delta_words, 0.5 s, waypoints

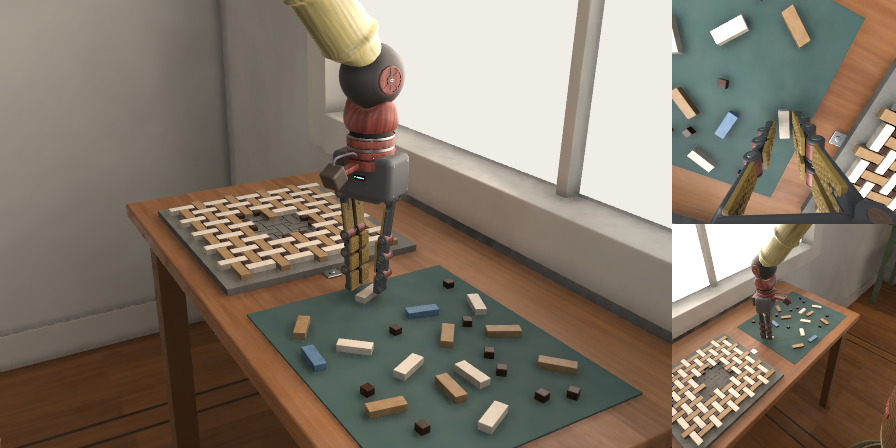R 44 435 884, 0 100 0, -82 0 58, 25. Camera 469, 0 38 93, 100 0 0

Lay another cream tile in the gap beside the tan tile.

R down 9 away 1 close 12
